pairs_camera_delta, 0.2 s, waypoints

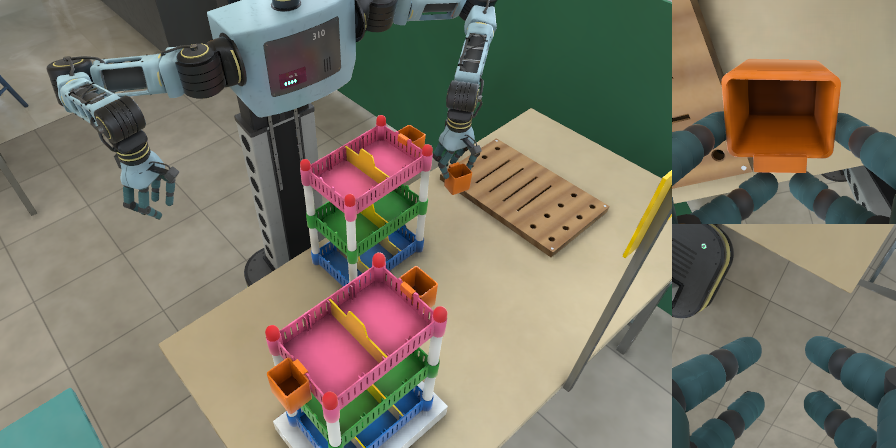R -377 -40 1174, 5 67 74, -40 69 -60, 23, tips 19 -20 131, 19 20 131, -19 20 131, -19 -20 131. L 311 -153 1492, 5 68 73, -91 33 -25, 50, tips 18 31 131, 19 -35 131, -19 -11 126, -19 11 127. Base. Camera 1144, -5 -68 -74

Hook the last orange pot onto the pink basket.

R: position x=+0 y=+0 z=+0 grip=+1 thumb thumb_x=+0 thumb_y=+0 thumb_z=+0 index index_x=+0 index_y=+0 index_z=+0 middle middle_x=+0 middle_y=+0 middle_z=+0 ring ring_x=+0 ring_y=+0 ring_z=+0 | L: position x=-4 y=-54 z=-60 rotation rx=+0.4 ry=+0.0 rz=+0.1 grip=-15 thumb thumb_x=+0 thumb_y=-10 thumb_z=-2 index index_x=+0 index_y=+16 index_z=-3 middle middle_x=+0 middle_y=-6 middle_z=+2 ring ring_x=+0 ring_y=+6 ring_z=+2
